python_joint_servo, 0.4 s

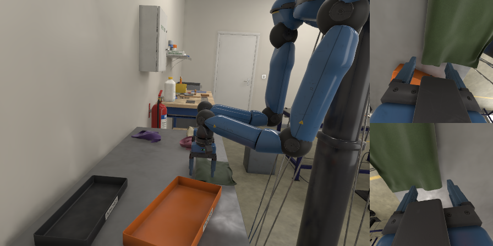R joints -4 -6 106 0 -101 -85, 396 -196 46, -1 0 -100, 100 -2 -1, 78. L joints -32 3 96 0 -99 -60, 400 19 45, 0 0 -100, -100 2 0, 76. Torso joints 800. Base. Camera 442 892 469, 4 -97 -24, -100 -6 5
right.servo_j([-0.065, -0.104, 1.852, -0.004, -1.757, -1.482])
right.gripper.move(0.078)
left.servo_j([-0.552, 0.055, 1.677, -0.001, -1.735, -1.044])
left.gripper.move(0.076)
torso.move(0.800)
base.move(0.000, 0.000, 0.000)

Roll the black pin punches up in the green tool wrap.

right.servo_j([-0.069, -0.105, 1.777, -0.004, -1.679, -1.479])
right.gripper.move(0.076)
left.servo_j([-0.552, 0.057, 1.602, -0.001, -1.660, -1.043])
